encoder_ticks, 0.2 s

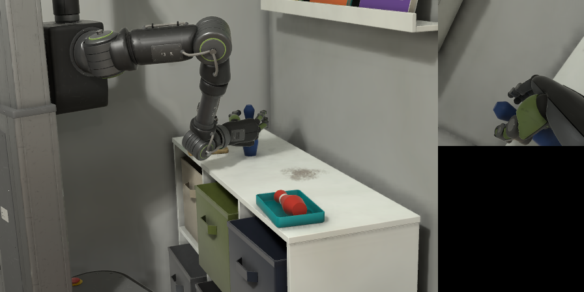R joints 105 39 14 116 -39 91 76, 504 -151 116, 73 65 19, 68 -72 -12, 54, tips 16 14 114, 26 85 113, 6 85 114, -12 46 64, -26 44 58. Torso joints 563. Camera -742 -1693 546, 57 78 -25, 80 -60 -4
3239,2493,2203,3367,1607,3081,2916,54,16,14,114,26,85,113,6,85,114,-12,46,64,-26,44,58,563

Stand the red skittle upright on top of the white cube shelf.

3315,2528,2145,3446,1585,3088,2900,54,16,15,114,26,85,114,6,84,114,-12,46,64,-26,44,58,563
